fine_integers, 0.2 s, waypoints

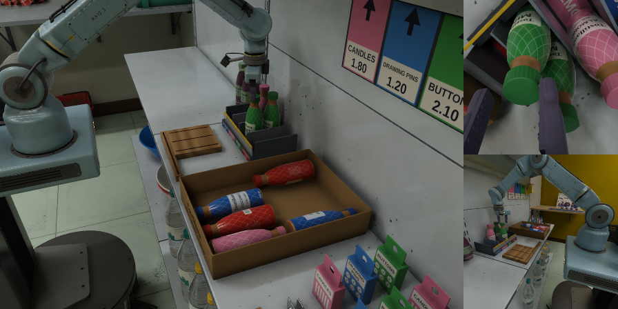R 669 -12 186, 1 -1 -100, 47 88 0, 42. Camera 232 -979 641, 29 79 -54, 94 -35 -1
66924,-1163,18602,7542,30334,-97,4152

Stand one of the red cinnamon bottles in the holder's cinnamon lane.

63194,-2989,19502,6479,30576,-89,4153
